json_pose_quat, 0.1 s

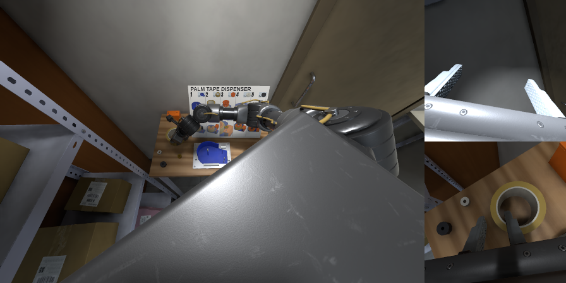R 558 -107 80, 47 34 -82, 59 -81 0, 32. L 425 -268 1018, 45 -89 -2, -72 -35 -60, 110. Base. Head -36 60. Camera 104 -40 749, 41 -29 -87, -59 -81 0
{"right": {"position": [0.558, -0.107, 0.080], "rotation": [0.094, -0.906, -0.295, -0.288], "gripper": 0.032}, "left": {"position": [0.425, -0.268, 1.018], "rotation": [0.160, 0.458, -0.547, 0.683], "gripper": 0.110}, "base": [0.000, 0.000, 0.000], "head": [-0.627, 1.046]}

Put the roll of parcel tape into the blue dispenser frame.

{"right": {"position": [0.568, -0.099, 0.060], "rotation": [0.093, -0.906, -0.295, -0.289]}, "left": {"position": [0.426, -0.267, 1.018]}}
